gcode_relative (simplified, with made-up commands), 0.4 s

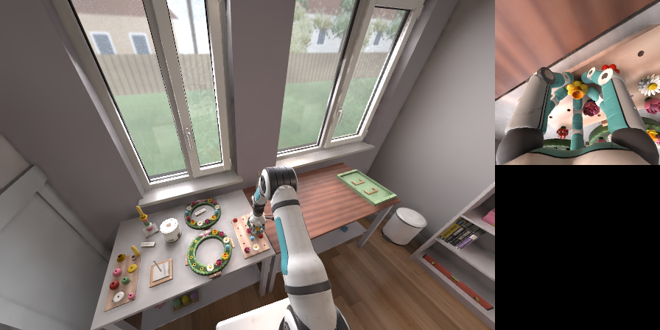R 612 -59 38, 0 0 -100, -21 98 0, 34, tips 0 -24 147, 23 -7 147, 15 21 146, -15 21 146, -24 -8 146. Camera 28 163 965, 79 -22 -58, -26 -96 0

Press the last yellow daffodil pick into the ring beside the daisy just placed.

G91 G1 X0.3 Y0.7 Z20.6 A0.0 B0.0 C0.0 S16.4
M100 (thumb) 0.0 11.5 -6.7
M100 (index) -17.3 4.9 -10.5
M100 (middle) -9.5 -13.5 -9.4
M100 (ring) 10.1 -13.6 -9.0
M100 (little) 16.0 5.0 -9.3
